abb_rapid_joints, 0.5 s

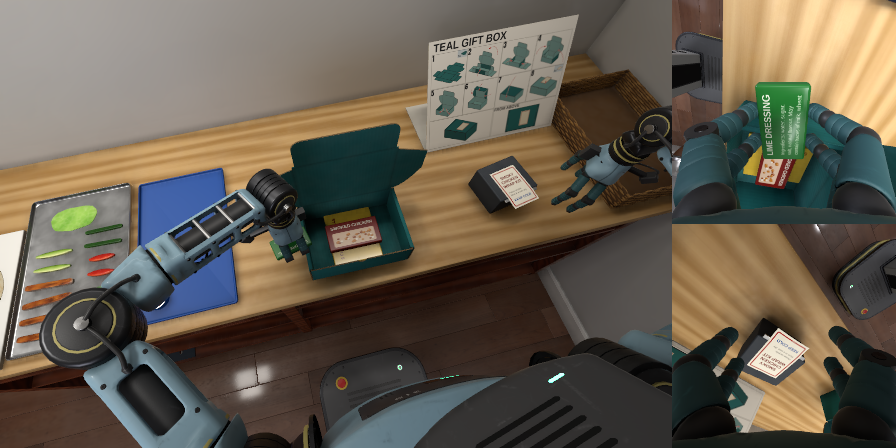R joints 118 88 -113 90 -83 90 43, 431 -506 1021, 9 11 -99, -76 66 1, 90, tips 18 -53 131, 19 52 131, -19 53 131, -19 -53 131. L joints 106 41 -111 102 -80 78 71, 472 158 978, -1 1 -100, 97 22 0, 44, tips 19 29 130, 19 -31 131, -19 -31 131, -19 30 131. Torso joints 721. Base. Camera 171 106 1681, 41 -8 -91, -24 -97 -2
T_ROB_R: MoveAbsJ [117.9,88.3,-113.0,90.1,-83.2,89.6,42.9], vmax, fine, tool0;
T_ROB_R: g_MoveTo 89.5;
T_ROB_R: Set_thumb [18.5,-53.2,131.0];
T_ROB_R: Set_index [18.6,52.5,131.3];
T_ROB_R: Set_middle [-18.6,52.7,131.3];
T_ROB_R: Set_ring [-18.6,-53.0,130.9];
T_ROB_L: MoveAbsJ [105.7,41.0,-110.7,102.2,-80.4,77.9,70.8], vmax, fine, tool0;
T_ROB_L: g_MoveTo 44.2;
T_ROB_L: Set_thumb [18.6,29.3,130.3];
T_ROB_L: Set_index [18.6,-31.1,131.0];
T_ROB_L: Set_middle [-18.6,-30.8,130.8];
T_ROB_L: Set_ring [-18.6,29.8,130.6];
Set_torso [720.7];
Set_base [0.0,0.0,0.0];

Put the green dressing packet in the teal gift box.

T_ROB_R: MoveAbsJ [117.9,88.4,-113.0,90.2,-83.1,89.6,42.9], vmax, fine, tool0;
T_ROB_R: g_MoveTo 89.7;
T_ROB_R: Set_thumb [18.5,-53.6,130.9];
T_ROB_R: Set_index [18.6,52.8,131.2];
T_ROB_R: Set_middle [-18.6,52.5,131.1];
T_ROB_R: Set_ring [-18.6,-53.1,130.8];
T_ROB_L: MoveAbsJ [101.5,17.1,-105.5,86.4,-78.4,78.7,69.2], vmax, fine, tool0;
T_ROB_L: g_MoveTo 29.3;
T_ROB_L: Set_thumb [18.6,21.2,128.7];
T_ROB_L: Set_index [18.6,-15.1,127.4];
T_ROB_L: Set_middle [-18.6,-14.7,127.1];
T_ROB_L: Set_ring [-18.6,14.1,127.0];
Set_base [0.0,0.1,0.0];
